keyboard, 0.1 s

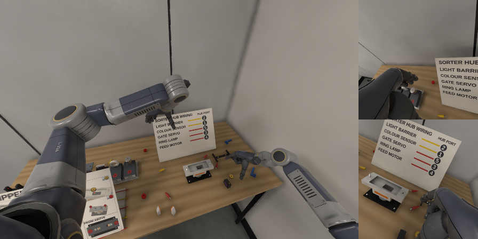R 282 604 384, -31 94 -10, -33 -1 94, 72, tips 15 -12 123, 15 105 124, 7 44 74, -10 40 66, -21 39 59. L -74 372 467, 11 99 11, 83 -3 -56, 96, tips 15 12 123, 21 -106 124, 4 -106 125, -13 -107 122, -28 -104 102. Base. Camera 755, 0 61 79, 100 0 0

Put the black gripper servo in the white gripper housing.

R> d2 f3 s3
